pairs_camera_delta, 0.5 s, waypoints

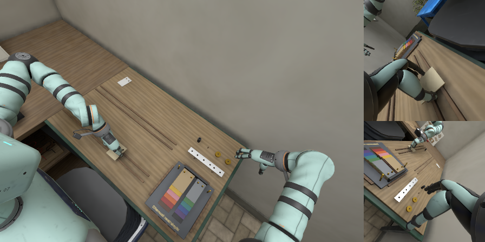R 249 160 611, -11 51 85, -78 -57 24, 81, tips 13 -10 103, 18 89 104, 3 90 105. L -290 133 726, -10 51 85, -80 -56 24, 34, tips 12 -7 105, 12 -70 105, 6 -36 57. Base. Camera 1599, 11 -51 -85

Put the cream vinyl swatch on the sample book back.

R: position x=+0 y=+0 z=+0 rotation rx=-0.4 ry=+0.5 rz=-0.1 thumb thumb_x=+0 thumb_y=+0 thumb_z=+0 index index_x=+0 index_y=+0 index_z=+0 middle middle_x=+0 middle_y=+0 middle_z=+0 | L: position x=+48 y=-11 z=-49 rotation rx=-0.5 ry=+0.0 rz=+0.0 grip=-14 thumb thumb_x=+0 thumb_y=-16 thumb_z=-1 index index_x=+1 index_y=+16 index_z=-2 middle middle_x=+0 middle_y=+0 middle_z=-3 | base forward=+0 left=+0 turn_left=+0.0
